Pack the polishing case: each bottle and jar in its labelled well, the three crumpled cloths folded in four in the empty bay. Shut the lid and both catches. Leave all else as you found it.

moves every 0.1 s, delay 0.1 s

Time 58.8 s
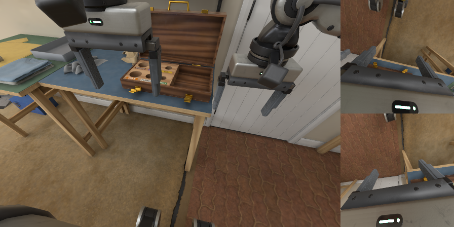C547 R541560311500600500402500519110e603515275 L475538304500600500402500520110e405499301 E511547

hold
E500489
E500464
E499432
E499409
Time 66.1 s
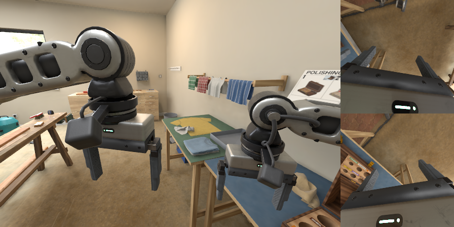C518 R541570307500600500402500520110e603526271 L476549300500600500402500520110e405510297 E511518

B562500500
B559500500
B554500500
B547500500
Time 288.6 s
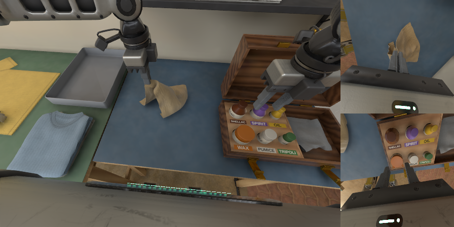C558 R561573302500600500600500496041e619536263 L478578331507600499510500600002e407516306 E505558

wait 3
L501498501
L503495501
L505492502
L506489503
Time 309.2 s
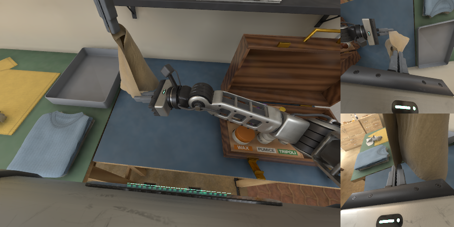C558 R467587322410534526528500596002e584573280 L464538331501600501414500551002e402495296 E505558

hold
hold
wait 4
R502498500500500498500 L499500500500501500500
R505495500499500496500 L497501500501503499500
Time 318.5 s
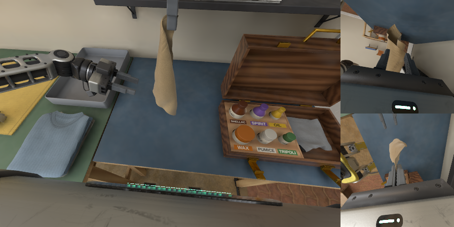C558 R497535329496600500510500600002e563501301 L468584331592539494507500600041e379540278 E505558

hold
hold
hold
hold
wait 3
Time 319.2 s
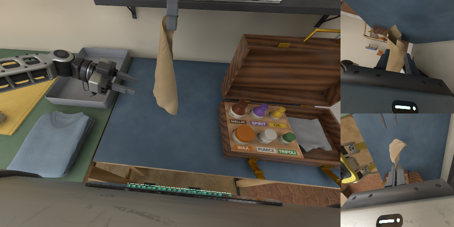C558 R497535329496600500510500600002e563501301 L468584331592539494507500600041e379540278 E505558

hold
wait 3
R500500500500498500500
R500500500500495500500e500494498
R500500500500491499500e500491496
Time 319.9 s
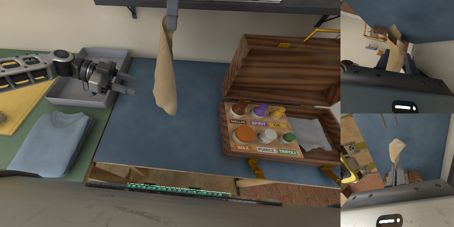C558 R497535329496600500509500600002e563501301 L468584331592539494507500600041e379540278 E505558

R501499500501488499500
R500499500501485500500
R500499500500482500500
R500500500500482499500
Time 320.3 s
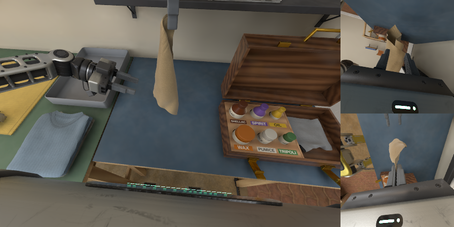C558 R497535329497600500491499600002e563499301 L468583331592539494507500600041e379540278 E505558

R500500500500482499500e499496498
R500499500500482500500e499491497
R501498500500482500500
R501499500501482500500
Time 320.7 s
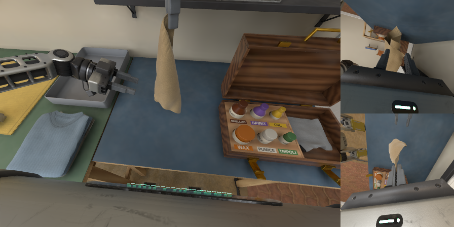C558 R498535329498600500464500593002e562497300 L468583331592539494507500600041e379539278 E505558

R501500501501481499500
R500500500500481499500
R500500500500482499500
R500499500500482499500e499495498
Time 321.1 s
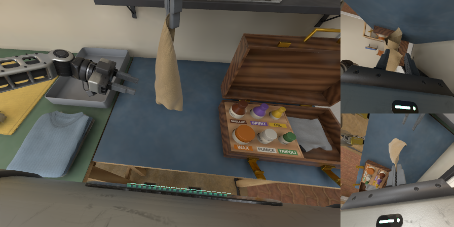C558 R498535329499600500440499580002e562498300 L468583331592539494507500600041e379540278 E505558

R500499500500482500500e500491496
R500499500500482500500
R501499501501482500500
R501499501501482499500
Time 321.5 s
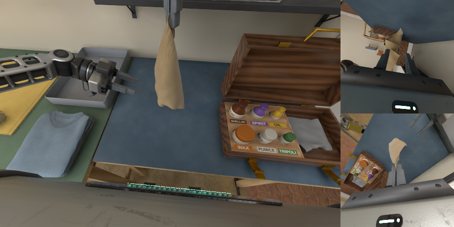C558 R498534329499600500420500560002e562496300 L468583331592539494507500600041e379540278 E505558

R501500500500482499500
R500500499500482500500
R500499500500482500500
R500499500500481500500e499496499
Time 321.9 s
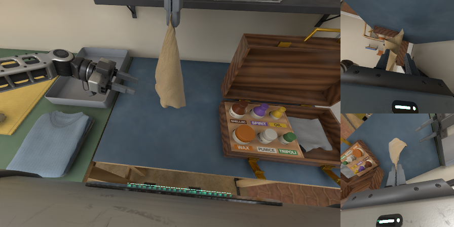C558 R498534329500600500407500536002e562497300 L468583331592539494507500600041e379539278 E505558

R500500500500481500500e500491497
R500499500500482500500
R500499500500482500500
R500500500500482500500
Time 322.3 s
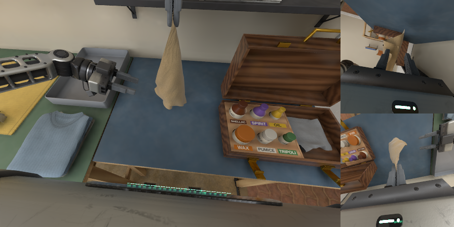C558 R498534329500600500400500509002e562495299 L468583331592539494507500600041e379540278 E505558

R500499500500482499500
R500499500500482500500
R500499500500482500500
R500499500500482500500e500496498
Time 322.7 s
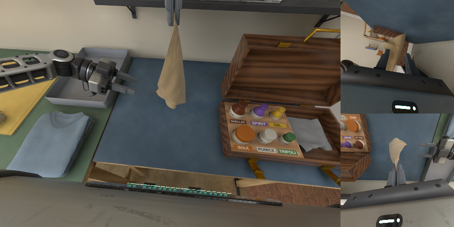C558 R498534329500600500402500481002e561497300 L468583331592539494507500600041e379540278 E505558

R500499500500482500500e500491496
R500499500500481500500
R500500500500482500500
R500500500500484500500
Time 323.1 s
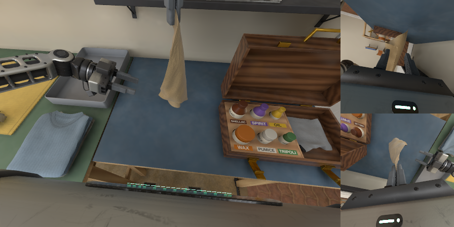C558 R498533330500600500411500455002e562495299 L468583331592539494507500600041e379540278 E505558

R500499500500486500500
R500499500500490500500
R500500500500494500500
hold
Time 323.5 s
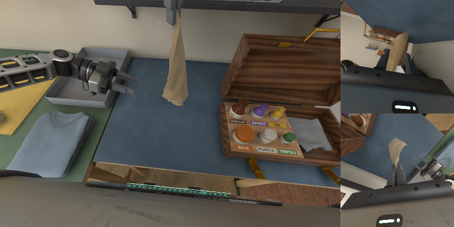C558 R498533329500600500422500437002e561496300 L468583331592539494507500600041e379540278 E505558

R500500500500499500500
hold
hold
hold
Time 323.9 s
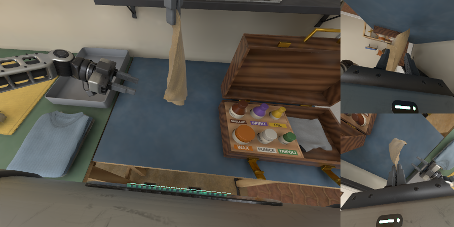C558 R498533329500600500424500435002e561496300 L468583331592539494507500600041e379540278 E505558

hold
hold
hold
hold
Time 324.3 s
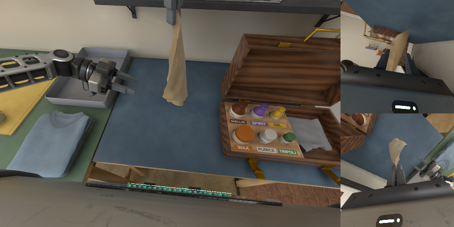C558 R498533330500600500424500435002e561496300 L468583331592539494507500600041e379540278 E505558

hold
hold
hold
hold
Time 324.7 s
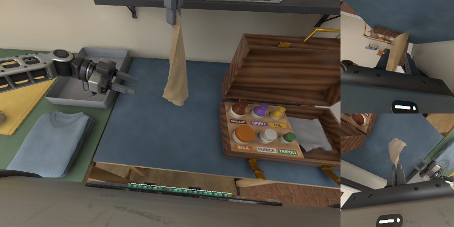C558 R498533329500600500424500436002e561496300 L468583331592539494507500600041e379540278 E505558

hold
hold
hold
hold
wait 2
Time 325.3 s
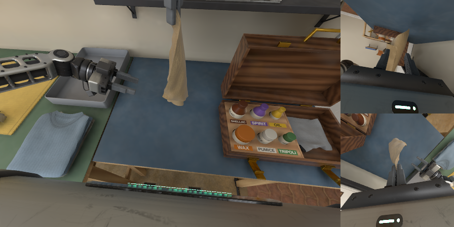C558 R498533329500600500424500436002e561496300 L468583331592539494507500600041e379540278 E505558

hold
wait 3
L502499498500500499500
L505498496500500499497
L509497493500500499500
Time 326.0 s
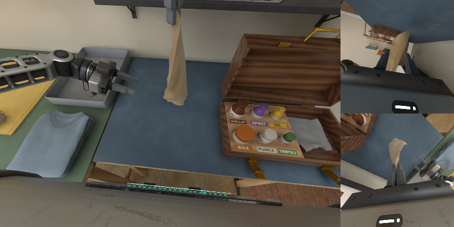C558 R498533329500600500424500436002e561496300 L468583330592538494507500600041e379540277 E505558

L512496491500500499500
L514494489500499498500
L515493488500499498500
L515493488500499498500
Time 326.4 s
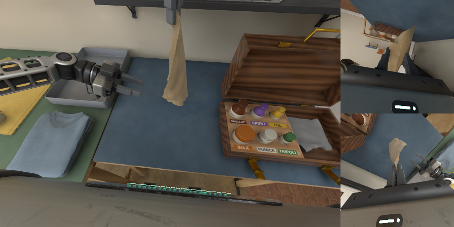C558 R498533329500600500424500436002e561496300 L474581326593536494506500600038e378540277 E505558

L516494488500499498496
L516494488500499498500
L516494487500499498500
L514494488500500498500
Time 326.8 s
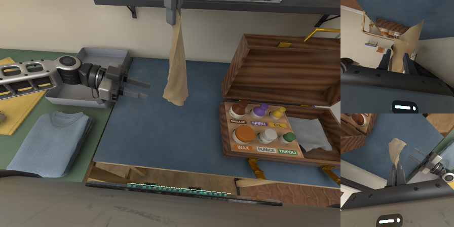C558 R498533329500600500424500436002e561496300 L481578321594533496504500600034e378540276 E505558

L513495490500500498500
L510496493
L506497495500499499500e500505498
L503498497
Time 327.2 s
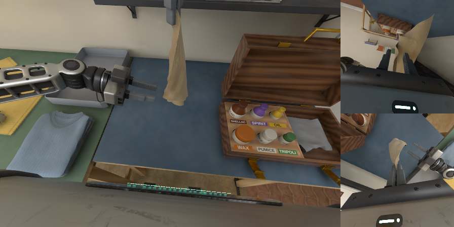C558 R498533329500600500424500436002e561496300 L486576317595531496504500600034e378541276 E505558

hold
hold
hold
L502501500500500500494
L504503500499500500487
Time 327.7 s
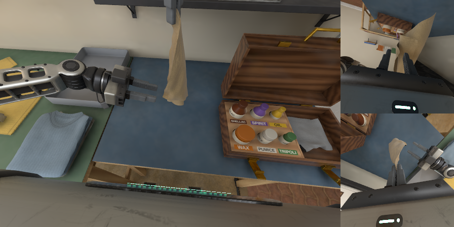C558 R498533329500600500424500436002e561496300 L486576316595531497503500600034e378542276 E505558

L507504499
L509505499500500500497
L509504499
L508504500
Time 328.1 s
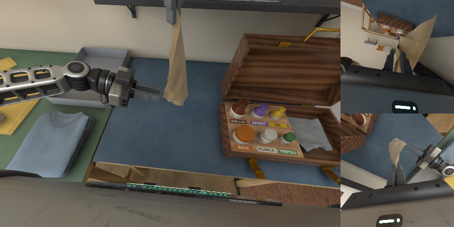C558 R498533329500600500424500436002e561496300 L489577316595531497503500600018e380543278 E505558

L508503500
L509503499
L509503499
L508503500
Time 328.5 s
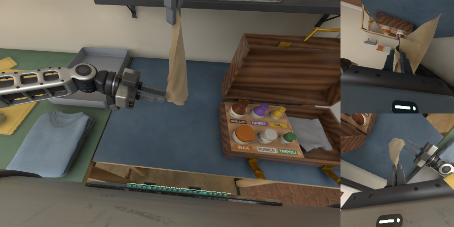C558 R498533329500600500424500436002e561496300 L493579316595530497503500600018e382545280 E505558

L506502500
L504501500
hold
hold
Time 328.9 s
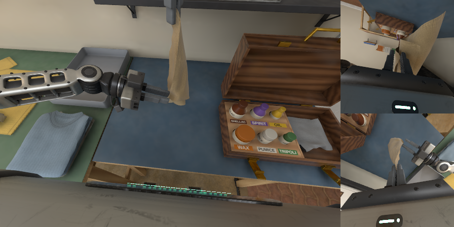C558 R498533329500600500424500436002e561496300 L496580316595531497503500600018e383546282 E505558

hold
hold
hold
L500500500500501500482
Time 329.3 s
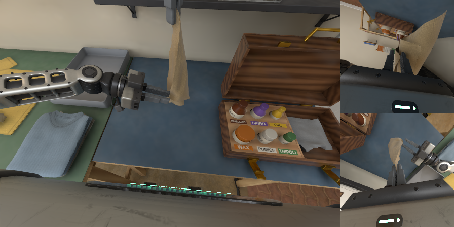C558 R498533329500600500424500436002e561496300 L496580316595531497503500600018e383546282 E505558

hold
L500500500500500500500
hold
hold
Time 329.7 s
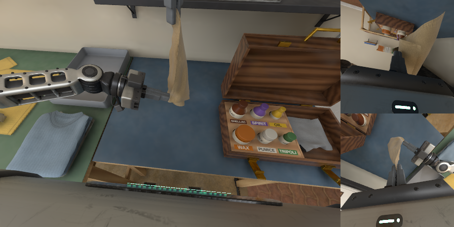C558 R498533329500600500424500436002e561496300 L496580316595531496504500600000e383546282 E505558

hold
hold
hold
hold
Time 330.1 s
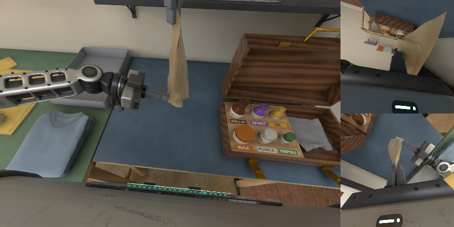C558 R498533329500600500424500436002e561496300 L496580316595531496504500600000e383546282 E505558

hold
hold
hold
hold
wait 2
